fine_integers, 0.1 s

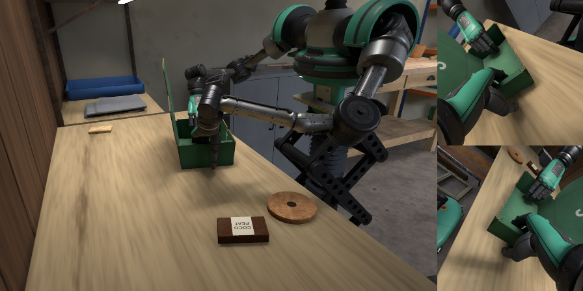R 453 -114 862, -2 -7 -100, 19 98 -7, 47, tips 15 21 125, 21 88 126, 4 79 126, -12 73 122, -27 75 109. L 502 119 862, 2 8 -100, 18 98 8, 48, tips 15 -21 124, 21 -89 126, 4 -79 126, -13 -73 122, -28 -75 109. Base. Camera 740 833 1241, -31 -86 -40, -94 34 -1
45297,-11434,86161,-2920,-31117,1118,4736,1458,2128,12463,2120,8846,12571,361,7882,12631,-1221,7309,12153,-2731,7480,10877,50178,11893,86206,2786,31164,1230,4768,1470,-2132,12445,2122,-8888,12554,352,-7912,12615,-1291,-7262,12151,-2771,-7504,10926,0,0,0

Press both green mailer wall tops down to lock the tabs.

45300,-11316,86813,-2926,-31206,501,4191,1470,2138,12465,2117,7971,12574,362,7413,12521,-1245,7263,12154,-2739,7495,10877,50035,11433,86735,2799,31267,612,4137,1484,-2142,12447,2119,-8009,12555,408,-7285,12504,-1294,-7255,12155,-2779,-7532,10927,1,-4,2
